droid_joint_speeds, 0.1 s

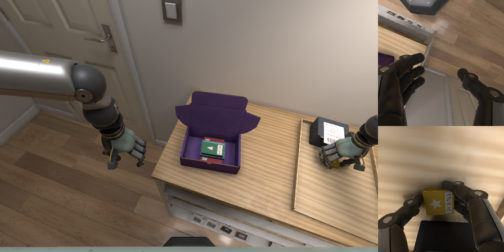R joints 90 69 -124 74 -57 10 21, 461 -579 828, -1 3 -100, 23 97 3, 51, tips 0 -38 145, 23 9 147, 0 30 147, -23 29 147. L joints 110 42 -123 126 -66 1 80, 415 200 955, 0 -1 -100, 0 100 -1, 56, tips 0 38 145, 23 -36 147, 0 -36 147, -23 -36 147. Torso joints 788. Base. Head 0 53. Camera 129 -2 1507, 60 0 -80, 0 -100 0

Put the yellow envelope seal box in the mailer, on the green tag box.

[0.00, 0.00, 0.00, 0.00, 0.00, 0.00, 0.00, 0.61, 0.000, 0.000, 0.000, 0.000, 0.000, 0.000, 0.000, 0.000, 0.000, 0.000, 0.000, 0.000, 0.00, 0.00, 0.00, 0.00, 0.00, 0.00, 0.00, 0.56, 0.000, 0.000, 0.000, 0.000, 0.000, 0.000, 0.000, 0.000, 0.000, 0.000, 0.000, 0.000, 0.000, 0.000, 0.000, 0.00, 0.00, 0.00]
